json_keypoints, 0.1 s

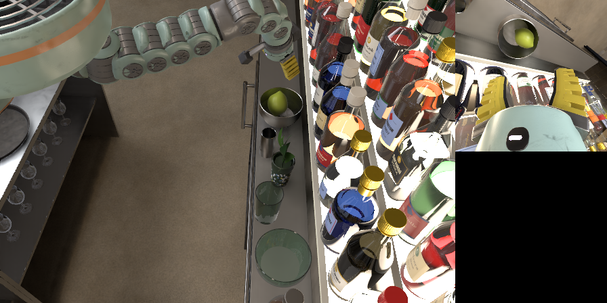R 680 -236 1492, 41 16 -90, 8 97 21, 64. Camera 66 -739 2117, 40 46 -79, 76 -65 1
{"arm": {"points": [631.5, -254.7, 1600.1, 676.7, -276.9, 1483.4, 683.8, -194.8, 1500.9]}}

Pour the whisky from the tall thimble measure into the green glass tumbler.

{"arm": {"points": [624.9, -257.6, 1592.1, 675.1, -281.3, 1478.0, 682.0, -200.5, 1494.3]}}
